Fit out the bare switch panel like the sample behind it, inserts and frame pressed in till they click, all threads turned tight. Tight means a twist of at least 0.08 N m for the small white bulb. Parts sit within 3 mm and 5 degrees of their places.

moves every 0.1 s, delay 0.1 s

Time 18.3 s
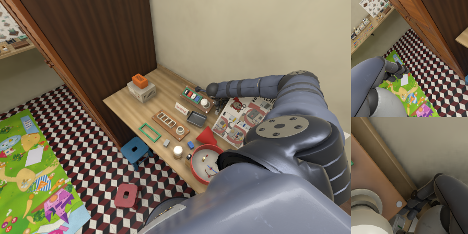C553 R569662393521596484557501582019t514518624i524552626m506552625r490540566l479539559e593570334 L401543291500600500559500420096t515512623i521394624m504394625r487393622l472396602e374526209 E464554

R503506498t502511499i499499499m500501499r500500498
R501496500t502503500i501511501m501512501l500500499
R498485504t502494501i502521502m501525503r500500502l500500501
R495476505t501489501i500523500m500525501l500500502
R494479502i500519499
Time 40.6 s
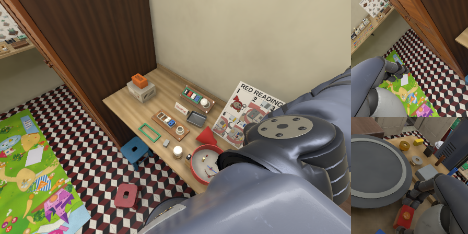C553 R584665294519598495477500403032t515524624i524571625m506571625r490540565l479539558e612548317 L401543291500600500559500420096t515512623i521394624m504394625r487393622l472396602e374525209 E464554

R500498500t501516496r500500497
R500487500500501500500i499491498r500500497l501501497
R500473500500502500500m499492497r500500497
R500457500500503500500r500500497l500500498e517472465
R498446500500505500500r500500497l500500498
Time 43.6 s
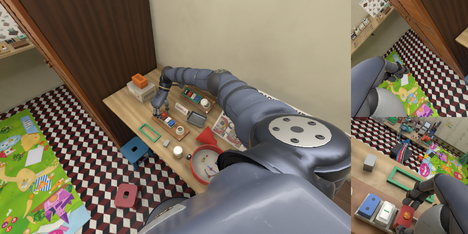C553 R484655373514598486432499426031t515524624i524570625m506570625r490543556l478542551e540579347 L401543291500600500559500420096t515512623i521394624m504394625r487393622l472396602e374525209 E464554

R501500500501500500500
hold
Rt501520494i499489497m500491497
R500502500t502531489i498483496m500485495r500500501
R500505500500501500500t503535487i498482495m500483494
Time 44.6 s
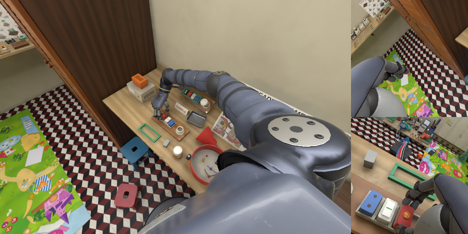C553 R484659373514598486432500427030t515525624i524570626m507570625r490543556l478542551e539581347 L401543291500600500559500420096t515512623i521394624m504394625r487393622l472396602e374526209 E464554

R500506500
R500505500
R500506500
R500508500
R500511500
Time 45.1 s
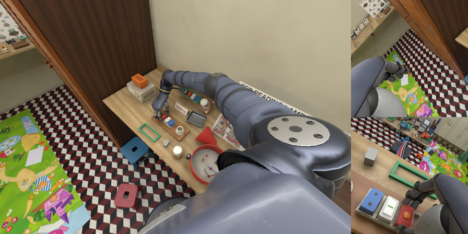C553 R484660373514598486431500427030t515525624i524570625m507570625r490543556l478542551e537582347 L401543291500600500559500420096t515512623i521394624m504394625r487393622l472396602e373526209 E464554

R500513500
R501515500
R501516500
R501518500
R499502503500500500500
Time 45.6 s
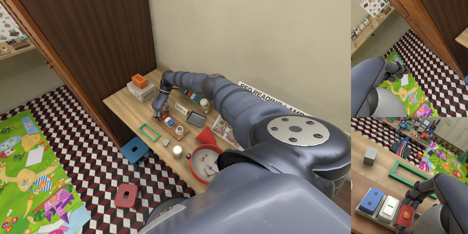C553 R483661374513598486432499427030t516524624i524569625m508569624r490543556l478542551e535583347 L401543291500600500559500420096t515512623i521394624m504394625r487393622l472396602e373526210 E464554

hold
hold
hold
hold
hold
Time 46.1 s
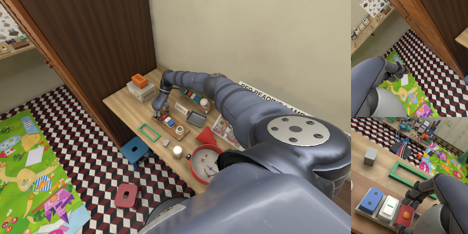C553 R484661374513598486432499427030t516525624i524569625m507570625r490543556l478542551e536582347 L401543291500600500559500420096t515512623i521394624m504394625r487393622l472396602e373526209 E464554

Rt502529490i498485496m498486495
R499501502t500511498i499494499m499495499
Rt500499500i500501500m500501500
R499499502t500498500i500502500m501502500
R501489501t500497500i500503500m500503500
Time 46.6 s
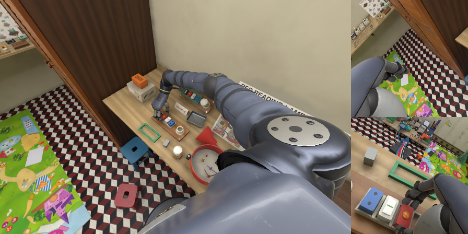C553 R484660373514598486432499427034t517522624i525571626m507572625r490543556l478542551e537582346 L401543291500600500559500420096t515512623i521394624m504394625r487393622l472396602e374526209 E464554

R505477498500501500500t499497500i500503500m500503500
R516469491500503501500t499493500i499506500m500506500r500499502l500499501
R527467483501505501500t499499500i499501500m499500500r500498506l500498505
R537468477502506502500t499494500i499505500m499505500r500499504l500499504
R544471473502506502500l500499503
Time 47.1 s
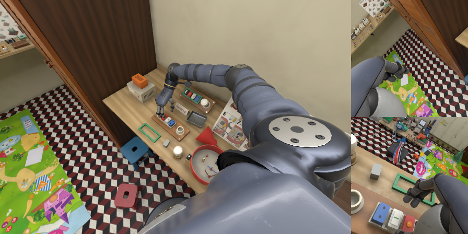C553 R494645367511599488427500431044t516517624i524576626m507576625r490541560l478540555e563573347 L401543291500600500559500420096t515512623i521394624m504394625r487393622l472396602e374526209 E464554

R549476470501507502500r500498504l501498503
R551481468501508502500l501499503
R553487466502507502500
R553493466502507502500r500500502l500500501
R553497466502507502500l500500501
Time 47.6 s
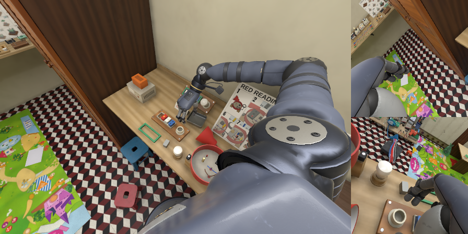C553 R522636350506599491418500442052t515513624i523580626m507580625r490539565l479539558e598559332 L401543291500600500559500420096t515512623i521394624m504394625r487393622l472396602e374526209 E464554

R554499466502507501500l500500501
R554500467501507501500r500501501
R553500467502507501500
R553502467502507501500e523466456
R552507467502507501500e519472456
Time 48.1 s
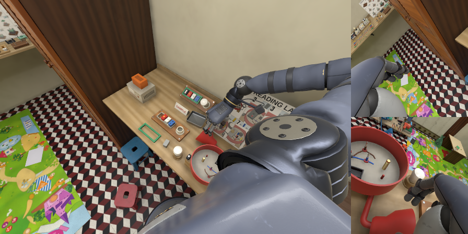C553 R552636332503600495411500454052t515513624i523580626m507580625r490540566l478539559e616539308 L401543291500600500559500420096t515512623i521394624m504394625r487393622l472396602e374526209 E464554

R544520472502507502500e510485472
R534536479502507501500e503500492
R521540488502506500500
R508535496502504500500
R502523500501502500500
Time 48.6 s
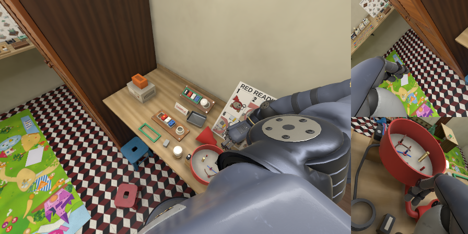C553 R567652322500600500406500465052t515513624i523580626m507580625r490540566l478539559e618538303 L401543291500600500559500420096t515512623i521394624m504394625r487393622l472396602e374526208 E464554

R500509500
hold
hold
hold
hold
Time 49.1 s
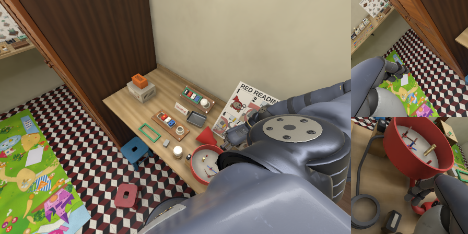C553 R568655322501600500406500465052t515513624i523580626m507580625r490540566l478539559e618540305 L401543291500600500559500420096t515512623i521394624m504394625r487393622l472396602e374526209 E464554

R500510499t500501500
R501519498500500501500t500506500i500497500m500498500r500500499
R501520500t500503500i500498500m500497500r499500500
R501518500t500505500i500497500
R500514500t500502500i500496500m500497500
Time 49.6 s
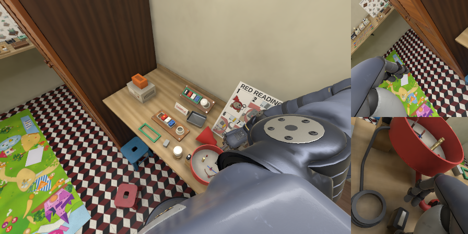C553 R568663322500600500406499465046t515517624i523578626m506578625r490540566l478539559e616545310 L401543291500600500559500420096t515512623i521394624m504394625r487393622l472396602e374526208 E464554

R500509500t500504500i500494500m500495500
Rt500504500i500494500
Ri500494500m500495500
R500500500t500504500i500494500m500495500
Rt500499500i500498499m500495500
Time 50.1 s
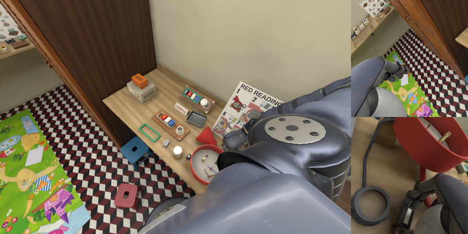C553 R568665322500600500406500465034t515521624i524570626m506571625r490540566l478539559e615546312 L401543291500600500559500420096t515512623i521394624m504394625r487393622l472396602e374526209 E464554

Rm500495500
Rt500507499i500495499m500499499
Rt501515497i499492499m500497498r500500497l501501498
Rt501520495i499490498m500495497
R500498500t502518496m499493498l501501497
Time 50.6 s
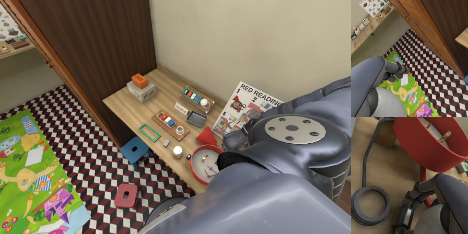C553 R568665322500600500406500465031t515522624i524568626m507569625r490540564l479539557e615546312 L401543291500600500559500420096t515512623i521394624m504394625r487393622l472396602e374526209 E464554

R500487500500499500500r500500497
R500472499500498500500l500500498
R500455499500496500500i499490497m500493498r500500497l500500498e512474470
R497443501500495500500e511469466
R488442507500494500500r500501497l501501498e506474474
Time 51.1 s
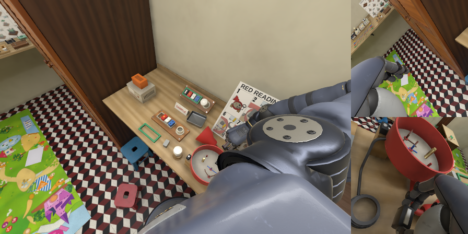C553 R567647322500600500408500460031t515522624i524568625m506569625r490540560l478540554e619536300 L401543291500600500559500420096t515512623i521394624m504394625r487393622l472396602e374526209 E464554

R476447515500493500500
R462464525500493500500r500501497l500501498
R450482532499494500500
R444494535499494500500
R444499536500494501500r500501499l500501499
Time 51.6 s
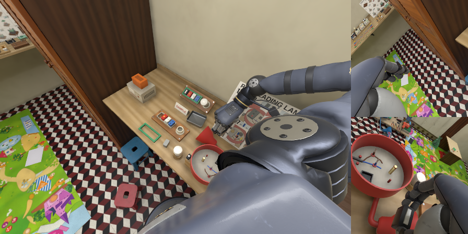C553 R546630335500600500414500449031t515522624i524568625m506569625r490541557l478541552e616539310 L401543291500600500559500420096t515512623i521394624m504394625r487393622l472396602e374525209 E464554

R444500535500494501500
R444500534500494500500
R444500534501494500500e462535542
R444502535501494500500
R445509535501493500500
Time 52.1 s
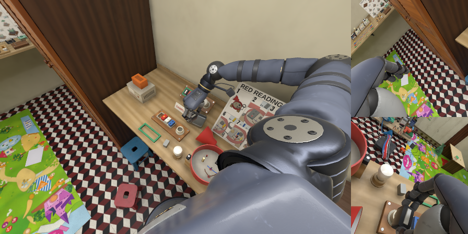C553 R515631355500600499420500440031t515522624i524568625m506569625r490542556l478542551e596559334 L401543291500600500559500420096t515512623i521394624m504394625r487393622l472396602e374526209 E464554

R446517533500493501500
R449524531501494501500
R451530530501494500500
R455534528501494500500
R459536525501494500500
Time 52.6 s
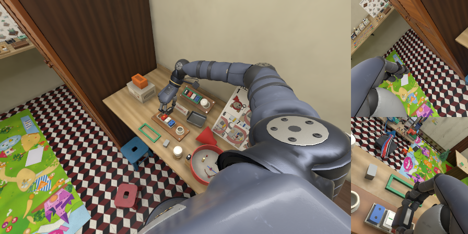C553 R487645372500600499428499430031t515522624i524568625m506569625r490542556l478542551e562575347 L401543291500600500559500420096t515512623i521394624m504394625r487393622l472396602e374526208 E464554

R471534518501495500500
R483527510
R494516504501499501500
Rt503518496i498489497r500501499
hold
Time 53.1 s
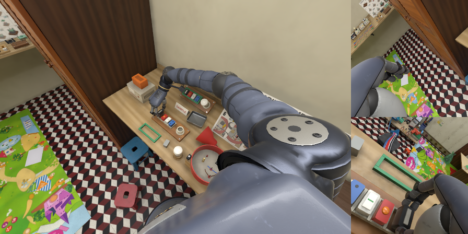C553 R478656377499600499432499427031t515522624i524568625m506569625r490542556l478542551e545581347 L401543291500600500559500420096t515512623i521394624m504394625r487393622l472396602e374526209 E464554

hold
Rt503522495i498488497m500492498
R500502500500502499500t504533489i498482494m499487495r500500501
R501504500500504498500t504536487i498480493m499485494
R501505500t504536486i498478493m499484494
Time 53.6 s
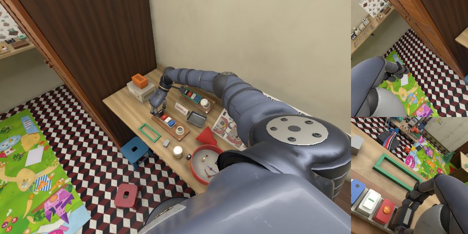C553 R479657377501600499430500429030t516523624i524568625m506568625r490543556l478542551e545581347 L401543291500600500559500420096t515512623i521394624m504394625r487393622l472396602e374526209 E464554

R501505500
R500506500t504536486r500500499
R500506500
R500506500
R500505500
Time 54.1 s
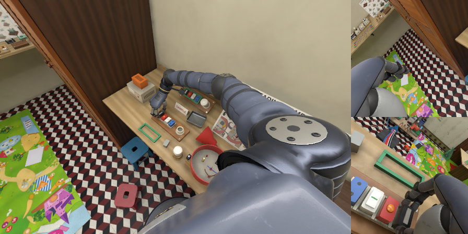C553 R479660377501600499429500429030t516523624i524568626m506568625r490543556l478542551e544583346 L401543291500600500559500420096t515512623i521394624m504394625r487393622l472396602e374526209 E464554

R501505500
R501506500
R501508500
R501511500
R501513500
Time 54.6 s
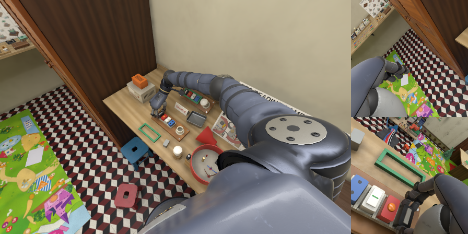C553 R478661378500600500429500430030t516523624i525568626m506568625r490543556l478542551e542584347 L401543291500600500559500420096t515512623i521394624m504394625r487393622l472396602e373526209 E464554

R501515500t503536486i497480493m499483493
R502516500
R502518500
R502521501
R499502503500500500500
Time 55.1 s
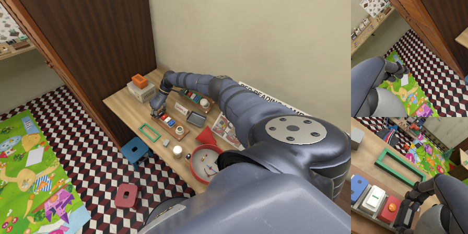C553 R478662379500600500429500430030t516522624i524566625m506567624r490543556l478542551e541584347 L401543291500600500559500420096t515512623i521394624m504394625r487393622l472396602e373526210 E464554

hold
R499504503
hold
hold
hold
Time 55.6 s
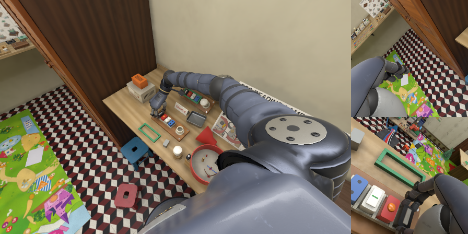C553 R478661378500600500429500429030t516522624i525567625m506567624r490543556l478542551e542584347 L401543291500600500559500420096t515512623i521394624m504394625r487393622l472396602e373526209 E464554

R499503503t501521494i498489497m500491497
R499502502t500502500i500499500m500499500
R499501502500500500500t500499500i500501500m500501500
R499499502t500498500i500502500m499502500
R499488501t500497500i500503500m500503500
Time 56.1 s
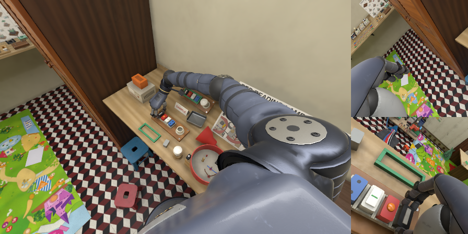C553 R478661378500600499429500429035t517520624i525569625m506570625r490543556l478542551e542583346 L401543291500600500559500420096t515512623i521394624m504394625r487393622l472396602e374526209 E464554

R497477496t499494500i500507500m500507500r500499502l500499501
R489476479500498500500t499495500i499507500r500499504l500498504
R480483462500497500500t499498500l501498506
R475496453500496500500t499492500i499510500m500510500r500499506l500500504
R473508453500496500500t499490500i500512500m500512500r500500504l500500503
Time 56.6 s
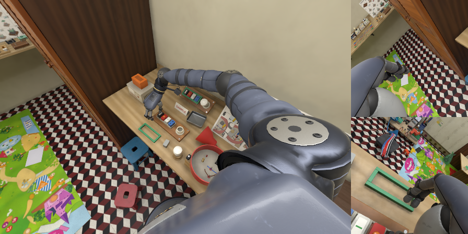C553 R470652364500600500432500427051t515513624i524579625m506579625r490541561l478540556e548580347 L401543291500600500559500420096t515512623i521394624m504394625r487393622l472396602e373526209 E464554

R479516463500497500500r499500503
R486517476500498500500t500496500r500500502
R494511489r500500502l501500501
Rr500500502 L501500500
Rr500499501
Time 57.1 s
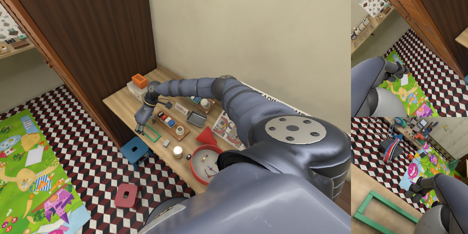C553 R464658352501600500435500424068t515505624i524588625m506588625r490541565l479540558e545584346 L401543291500600500559500420096t515512623i521394624m504394625r487393622l472396602e374526209 E464554

Rr500499501l500499501
hold
hold
R501509498500499501500t500501500i500499500m500499500
R501519497
R501521498
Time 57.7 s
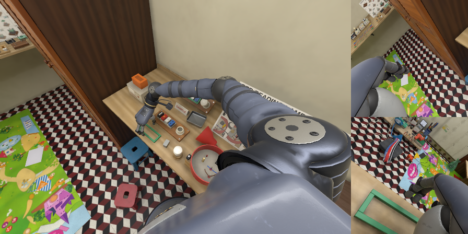C553 R464662352500600500435500424067t515505624i524588625m506588625r490540566l478539559e544586345 L401543291500600500559500420096t515512623i521394624m504394625r487393622l472396602e374526209 E464554

R500517500t500505500i500496500m500496500
R499512500i500495500m500495500
R500509500t500505500i500495500m500495500
Rt500505500i500495500m500495500
R500501500i500495500m500495500
